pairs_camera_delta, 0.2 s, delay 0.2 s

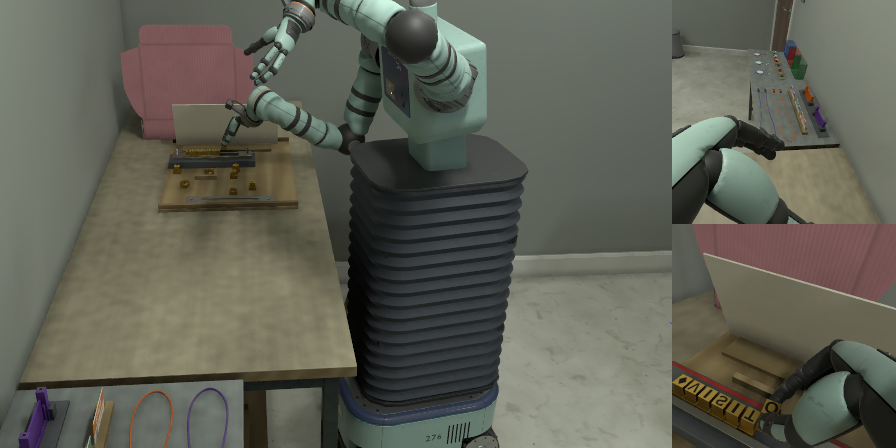R -311 -232 2132, -57 76 30, -13 -45 88, 2, tips 13 29 104, 14 50 105, 5 37 53. L -161 -307 1462, -79 56 25, -23 -65 72, 81, tips 13 10 103, 18 -89 104, 3 -89 105. Base. Camera 860, 2 -89 -46

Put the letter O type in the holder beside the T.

R: position x=+1 y=+10 z=+7 rotation rx=+0.1 ry=+1.0 rz=+0.5 grip=-2 thumb thumb_x=+1 thumb_y=+10 thumb_z=-3 index index_x=+0 index_y=-10 index_z=-4 middle middle_x=+0 middle_y=+0 middle_z=+0 | L: position x=+0 y=+0 z=+0 | base forward=+0 left=+0 turn_left=+0.0
